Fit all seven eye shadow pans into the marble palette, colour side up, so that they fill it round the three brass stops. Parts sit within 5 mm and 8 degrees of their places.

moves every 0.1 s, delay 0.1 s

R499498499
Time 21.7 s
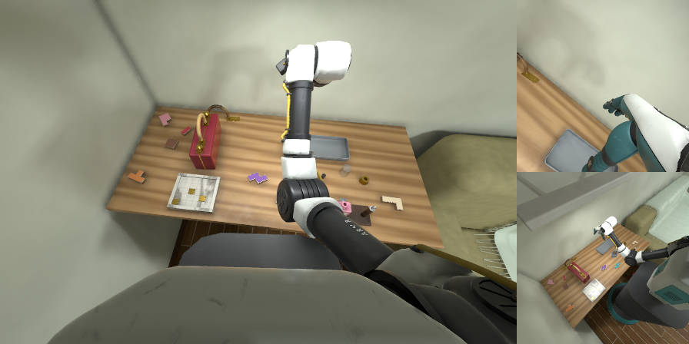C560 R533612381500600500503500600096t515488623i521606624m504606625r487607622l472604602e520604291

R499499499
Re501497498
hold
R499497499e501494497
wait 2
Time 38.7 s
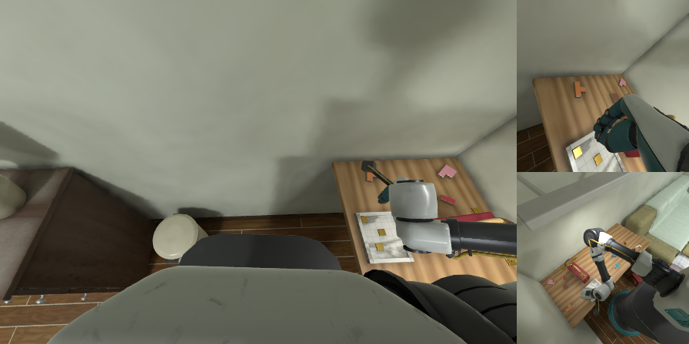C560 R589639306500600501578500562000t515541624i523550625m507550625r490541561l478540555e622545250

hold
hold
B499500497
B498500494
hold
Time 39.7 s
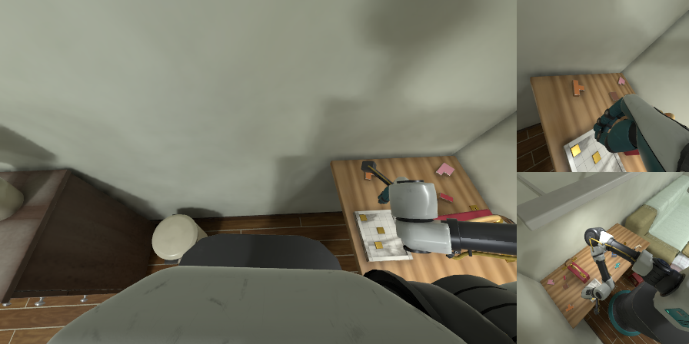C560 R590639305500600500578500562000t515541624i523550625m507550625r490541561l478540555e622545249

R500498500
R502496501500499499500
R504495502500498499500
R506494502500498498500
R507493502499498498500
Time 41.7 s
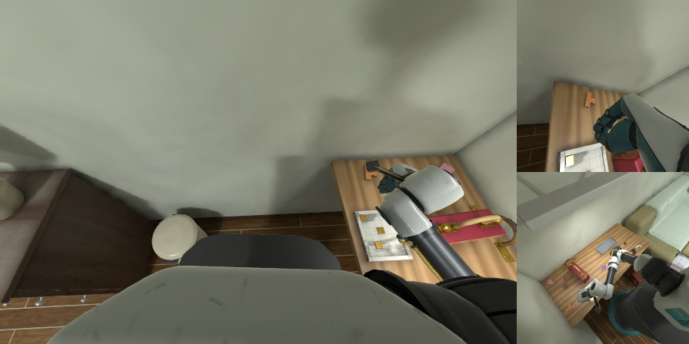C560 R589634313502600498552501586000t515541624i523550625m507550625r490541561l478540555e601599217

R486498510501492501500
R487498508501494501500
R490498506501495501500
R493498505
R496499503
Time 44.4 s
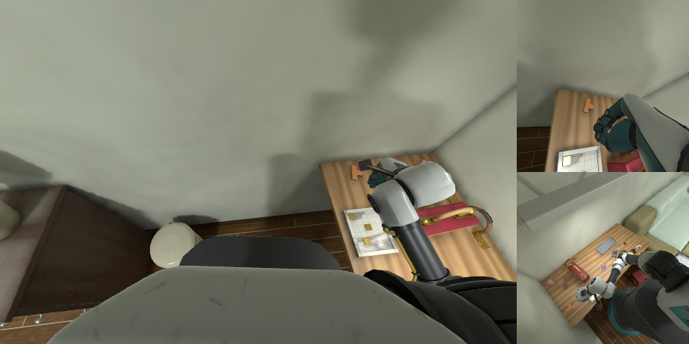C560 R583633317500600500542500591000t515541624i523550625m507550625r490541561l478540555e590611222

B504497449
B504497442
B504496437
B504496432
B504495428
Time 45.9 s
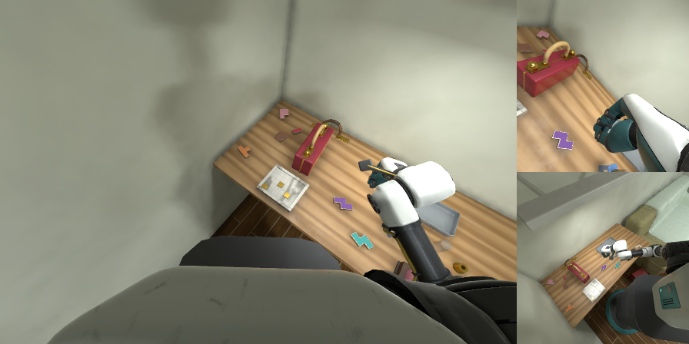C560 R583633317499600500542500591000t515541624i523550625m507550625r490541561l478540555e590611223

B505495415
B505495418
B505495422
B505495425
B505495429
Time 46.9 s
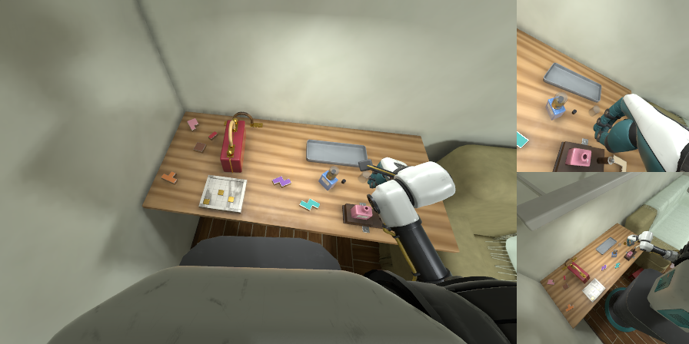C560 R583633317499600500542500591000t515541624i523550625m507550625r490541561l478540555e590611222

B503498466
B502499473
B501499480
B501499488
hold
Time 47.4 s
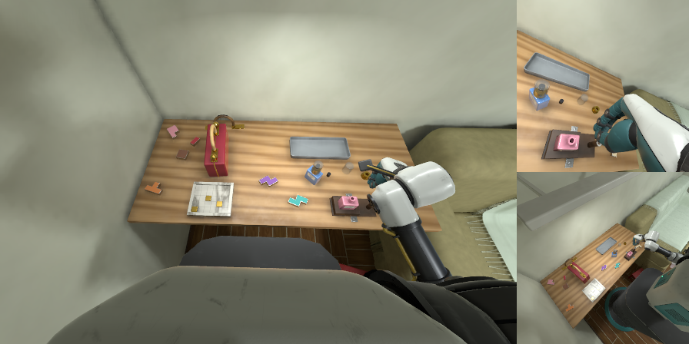C560 R583633317500600500542500591000t515541624i523550625m507550625r490541561l478540555e590611221

hold
hold
R499500502500499500500
R502502509500495500500t500498500i501503501m500504501
R507506518500490500500t499481502i504521503m501521503r500500502l500500502
R513510531500483500500t500466502i502535502m502533502r500498503l501499504
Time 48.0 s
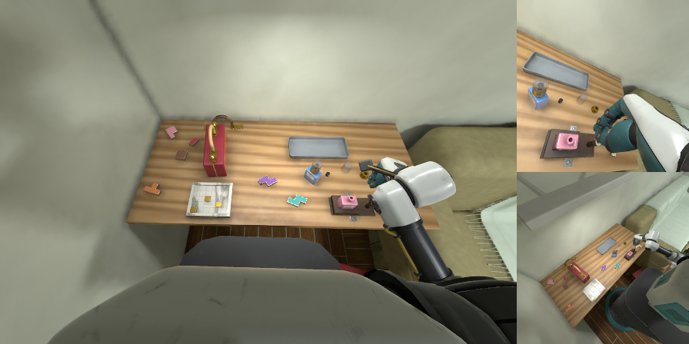C560 R583634318499600500540500592000t515541624i523550626m507551625r490541561l478540555e592610221

R518514540500478500500t500462500i500535500m499535500r500498504
R521516545500475500500i497521498r500499503
R521517547500474500500i498514497m498515498l500500501
R521517547501473500500t500495499r500501501l500500501
R521516546501473500500
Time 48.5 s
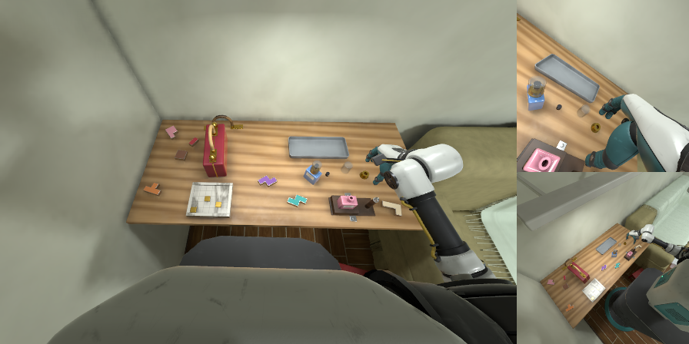C560 R592641336500600499506501600074t515501625i524589626m506591626r490540565l479539559e598606233

R522517542501473500500i500502500
R523517536501472500500
R523517518501470500500
R524516497501468500500
R523515473501469499500
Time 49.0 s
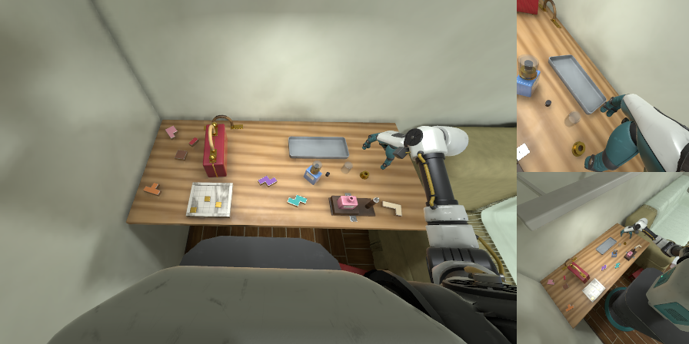C560 R603650353499600499460501592081t515499624i524595625m506595625r490540566l479539560e594606256

R521513459501471499500
R519512452501473500500
R519512451500474500500
R519513452500474500500
R518513453500474500500
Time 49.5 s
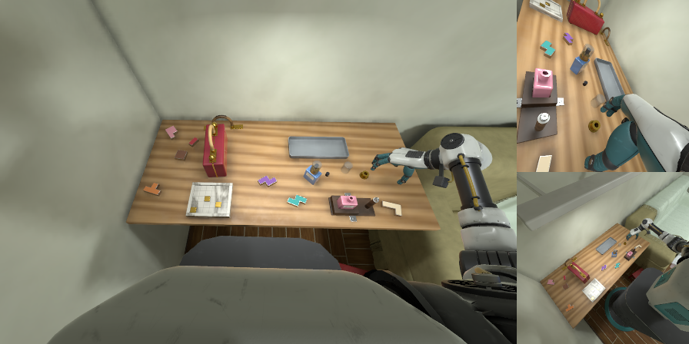C560 R614657336500600500422500563081t515499624i524595625m506595625r490540566l479539560e603598251

R518515458500475500500
R516517465499478500500
R511519479499484500500
R506519491499490500500
R501512499
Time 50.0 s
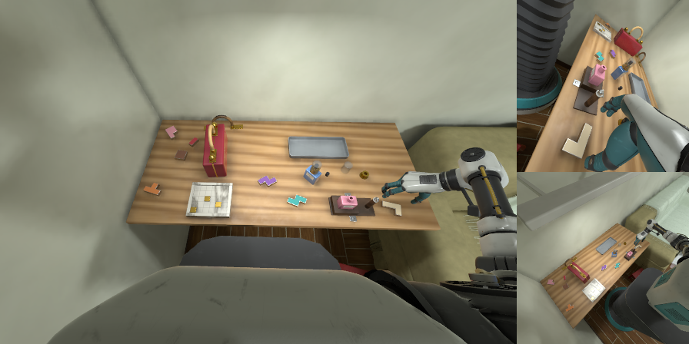C560 R622665318500600500405500530081t515499624i524595625m506595625r490540566l479539560e605595250

hold
hold
R498498499
hold
hold
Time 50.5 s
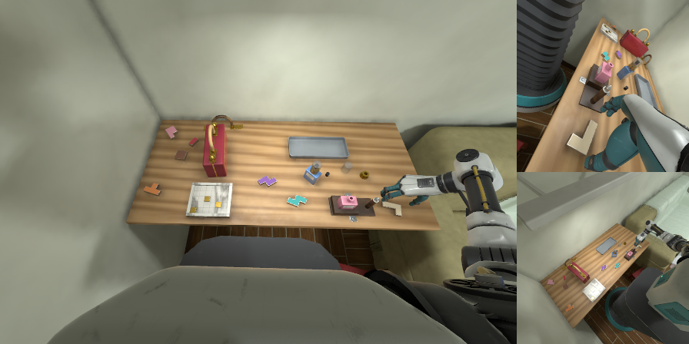C560 R623669318500600500404500526081t515499624i524595625m506595625r490540566l479539560e603597253

R499498499
R500498498
R500497497
hold
hold
hold
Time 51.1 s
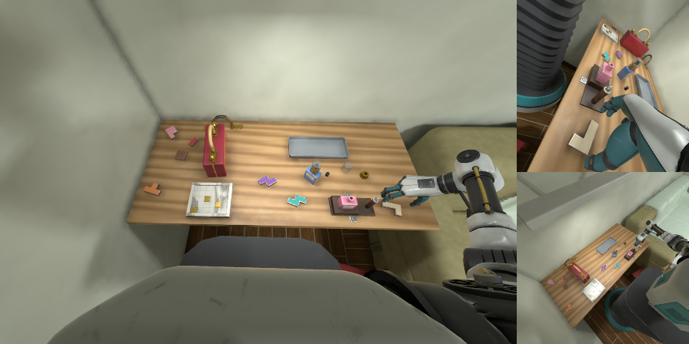C560 R623669317500600500404500526081t515499624i524595625m506595625r490540566l479539560e604597253

R499510500
R499520500
R498525500
R499520500501499500500t500505500i500495500m500495500
R498512499
Rt500505500m500495500
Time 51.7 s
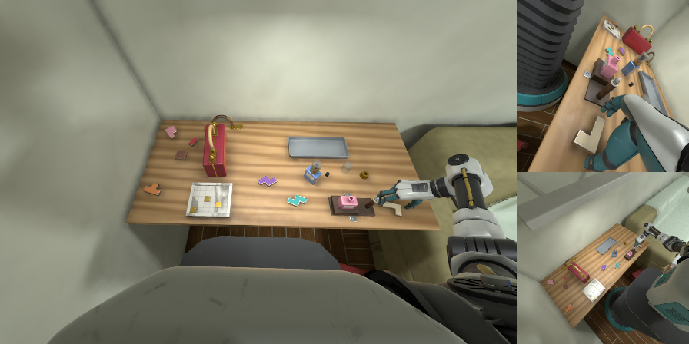C560 R623677317500600500403500526079t515499624i524594625m506594625r490540566l479539560e599600259

Rt500505500i500495500m500495500
Rt500505500i500495500m500495500
Rt500505500i500495500m500495500
Rt499500500i500495500m500495500
Rt500504500i500499500m500499500
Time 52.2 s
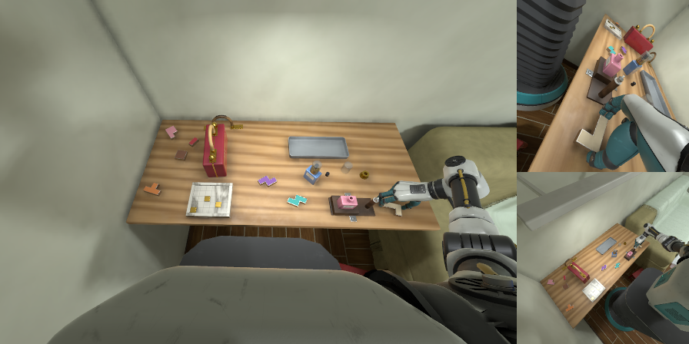C560 R623679317500600501403499526066t515506624i524587625m506587625r490540566l479539560e599600260

R499496499t500507500i500499500m500499500r500500497l500500497
R499486499500502499500
R497474500500504499500t501508500i499497500m500497499r500500497l501500497
R493463502500511500500t501506500r500500497l501501498
R489458506500517500500
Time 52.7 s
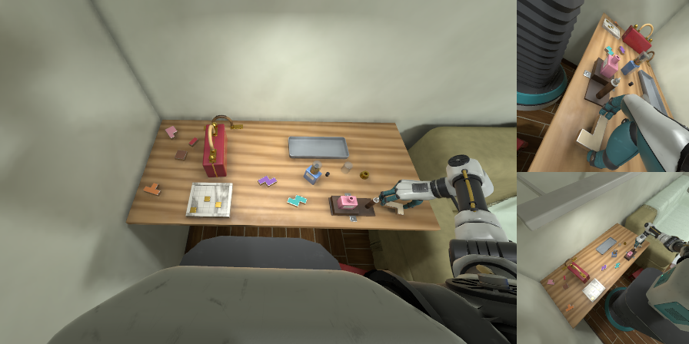C560 R623675317501600500404501528065t515507624i524587625m506587625r490540563l479539557e601599255

R485462516500523501500t500506500i500496500r500501498l500500498
R482470529500527501500
R482479539501528501500m500497500r500501498l500501498
R483483544501528500500
R484486545500528500500
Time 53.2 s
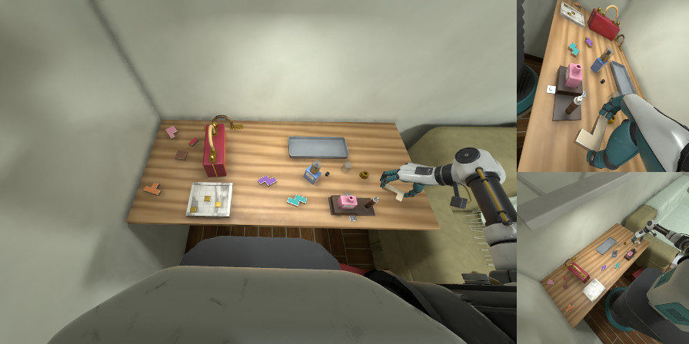C560 R617660327500600500420500561064t515507624i524586625m506586625r490541560l479540554e608593244

R484486544500528500500
R483486543500528500500
R483485541501528500500
R482483530501531500500
R481480516501533499500
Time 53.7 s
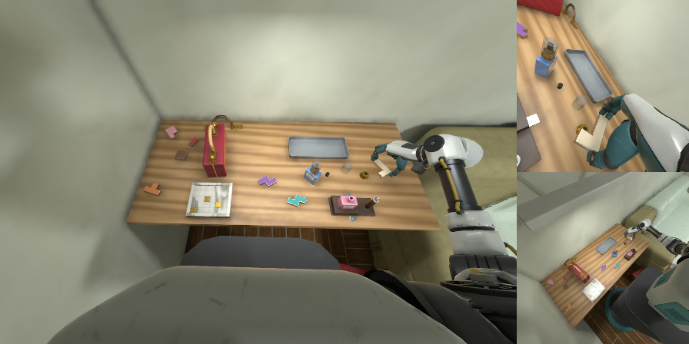C560 R610653348499600500456500590064t515507624i524586625m506586625r490541559l479541553e599603251

R480479494500533499500
R480478476500531499500
R481478464500529500500
R481477460500528500500
R481478459500528501500
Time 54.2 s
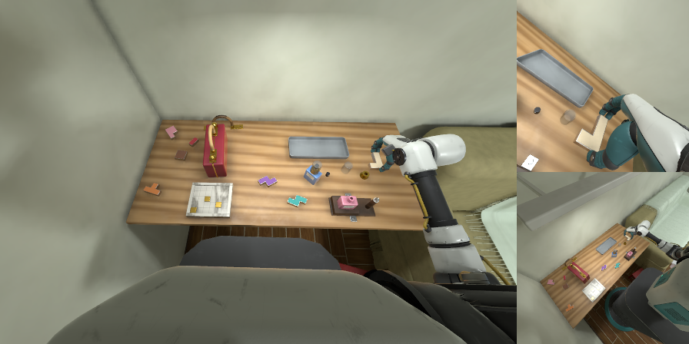C560 R601644345501600500506500600064t515507624i524586625m506586625r490541559l479541553e595608241

R481478460500528500500
R482479461499528500500
R482479461499528500500
R483481463499526501500
R485483467499523501500
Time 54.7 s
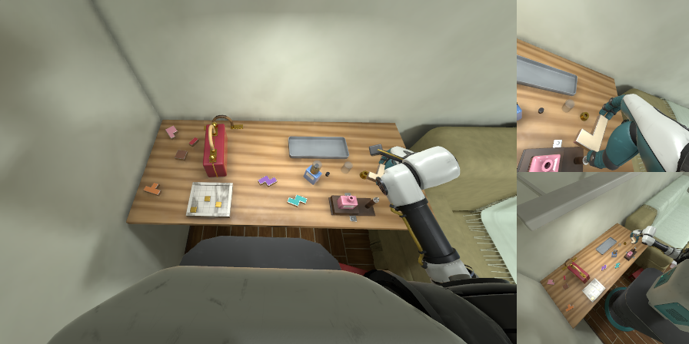C560 R593633326500600502551498586064t515507624i524586625m506586625r490541559l479541553e593610228

R488487474498519500500
R491491482498513500500
R494495491498507500500
R497498497
hold
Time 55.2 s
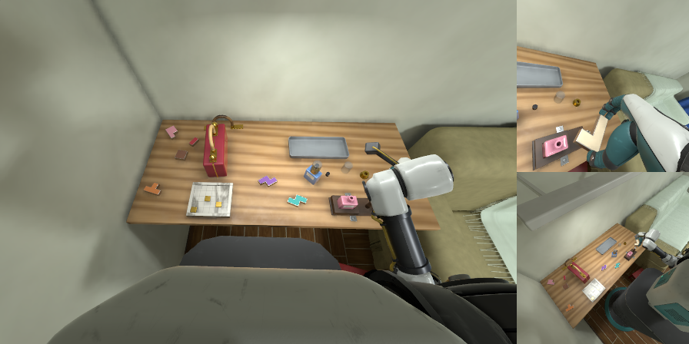C560 R588628314500600501572499569064t515507624i524586625m506586625r490541559l479541553e581618227

R499500501499500500500
hold
hold
hold
R497499502
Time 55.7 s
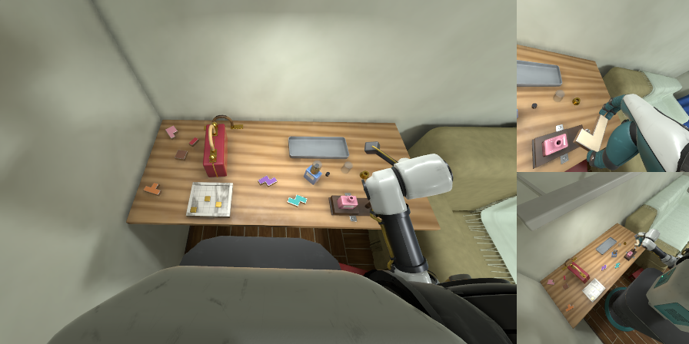C560 R588628314500600500573500569064t515507624i524586625m506586625r490541559l479541553e580619228

hold
hold
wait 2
B500500503
R498499501 B499501509
B499501516
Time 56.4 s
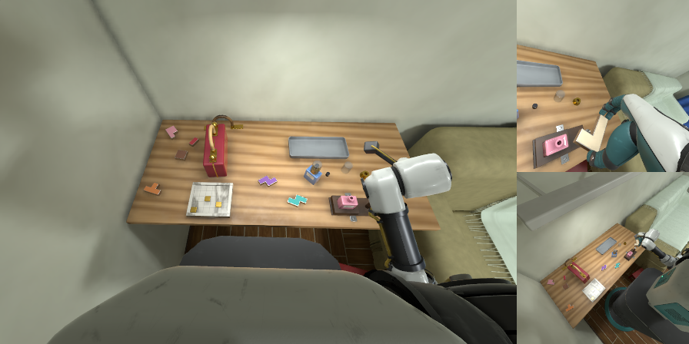C560 R588628314500600500573500569064t515507624i524586625m506586625r490541559l479541553e579620228

B498501524
B498502532
B497502539
B497502545
B497503551
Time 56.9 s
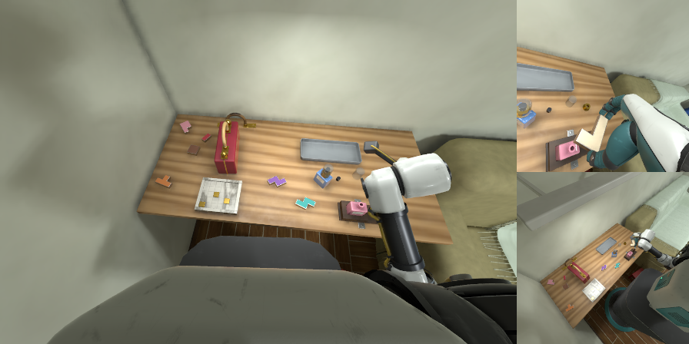C560 R588628315500600500573500569064t515507624i524586625m506586625r490541559l479541553e578620228

B496504558
B496504564
B495503569
B495504573
B495504577
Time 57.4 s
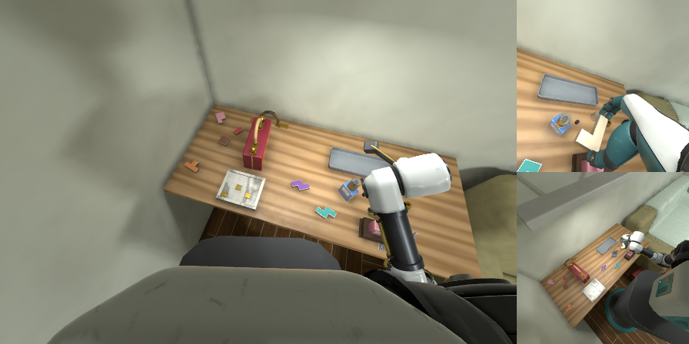C560 R588628314500600500573500569064t515507624i524586625m506586625r490541559l479541553e578620228

B495504581
B494504584
B494505587
B494505589
B494505588
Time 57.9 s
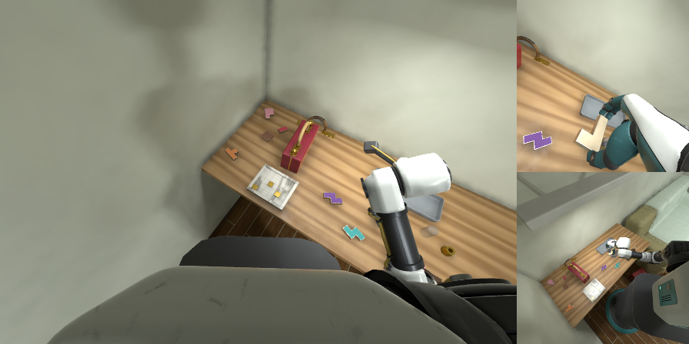C560 R588628314500600500573500569064t515507624i524586625m506586625r490541559l479541553e578620228

B493505590
B493505590
B494505589
B494505586
B494504585
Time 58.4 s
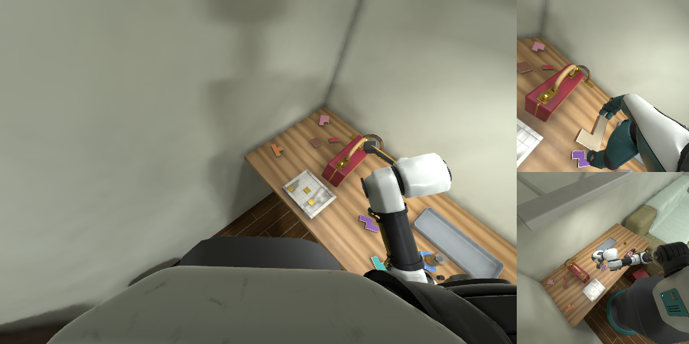C560 R588628315500600500573500569064t515507624i524586625m506586625r490541559l479541553e578620229

B494504581
B495504577
B495504575
B495504571
B496504565
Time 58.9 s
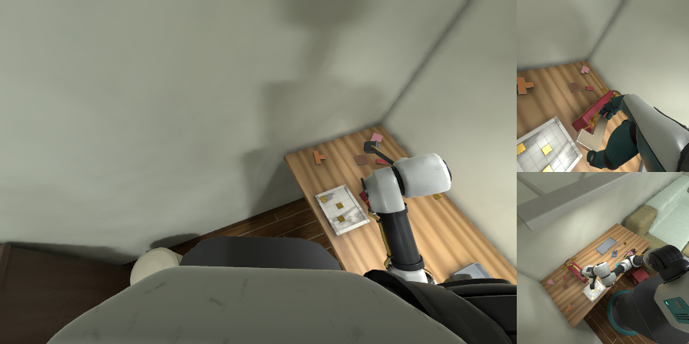C560 R588628315500600500573500569064t515507624i524586625m506586625r490541559l479541553e578620228

B496503559
B496503553
B497503547
B498502540
B498501533
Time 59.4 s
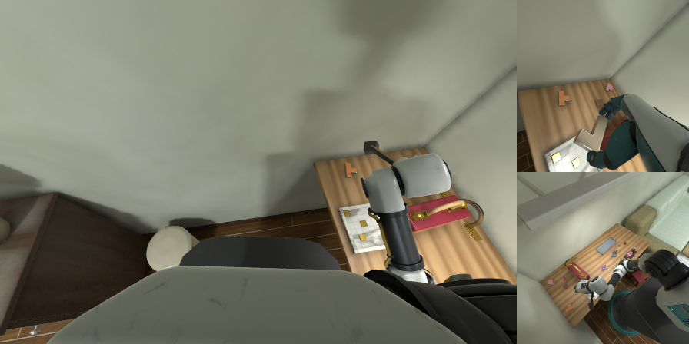C560 R588628315500600500573500569064t515507624i524586625m506586625r490541559l479541553e578620228

B498501526
Rt499506500i500497500 B498501518
B499501511
hold
hold
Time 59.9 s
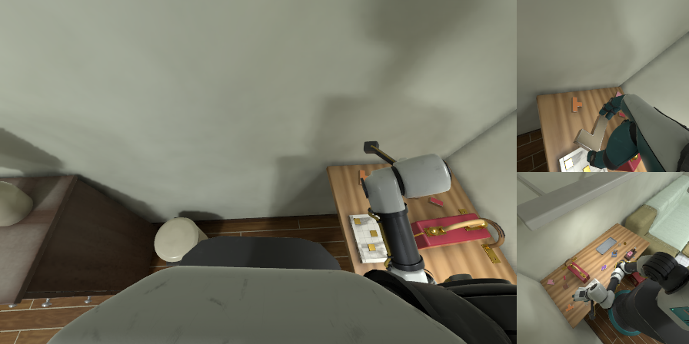C560 R588628314500600500573500569064t515507624i524586625m506586625r490541559l479541553e578620228

hold
R500505493500504500500
R501513484500508500500
R502523473500513500500
R503529466500517500500
